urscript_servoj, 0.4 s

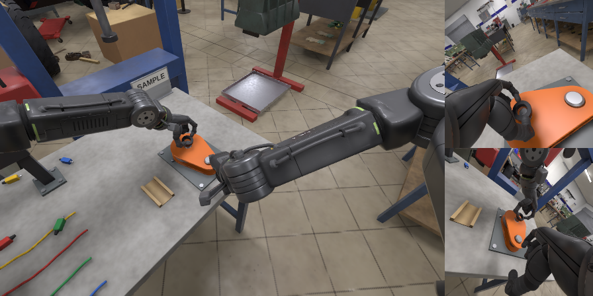R joints 98 24 -115 129 37 -70 99, 425 9 947, 9 3 -100, 92 37 9, 30, tips 13 10 91, 13 69 91, 5 36 63, -9 34 55, -18 33 50. L joints 91 41 -108 92 80 -37 34, 582 111 926, -11 -15 -98, -89 45 3, 18, tips 18 -17 92, 20 -58 92, 6 -37 53, -9 -36 47, -19 -36 43. Torso joints 735. Base. Head 0 49. Camera 133 1 1403, 66 0 -75, 0 -100 0
servoj([1.7119, 0.4261, -2.0013, 2.2445, 0.6420, -1.2157, 1.7229]) # right
rq_move(160) # right
set_thumb([0.013, 0.010, 0.091]) # right
set_index([0.013, 0.069, 0.091]) # right
set_middle([0.005, 0.036, 0.063]) # right
set_ring([-0.009, 0.034, 0.055]) # right
set_little([-0.018, 0.033, 0.050]) # right
servoj([1.5908, 0.7098, -1.8935, 1.6060, 1.3992, -0.6373, 0.5963]) # left
rq_move(197) # left
set_thumb([0.018, -0.017, 0.092]) # left
set_index([0.020, -0.058, 0.092]) # left
set_middle([0.006, -0.037, 0.053]) # left
set_ring([-0.009, -0.036, 0.047]) # left
set_little([-0.019, -0.036, 0.043]) # left
set_torso([0.735])
set_base([0.000, 0.000, 0.0000])
set_head([0.0002, 0.8486])

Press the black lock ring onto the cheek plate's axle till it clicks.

set_thumb([0.013, 0.011, 0.090]) # right
servoj([1.5775, 0.7016, -1.8801, 1.5644, 1.4770, -0.6495, 0.5256]) # left
rq_move(245) # left
set_thumb([0.021, -0.037, 0.084]) # left
set_index([0.018, -0.040, 0.082]) # left
set_middle([0.006, -0.038, 0.054]) # left
set_little([-0.018, -0.035, 0.043]) # left
set_base([0.000, 0.000, 0.0002])
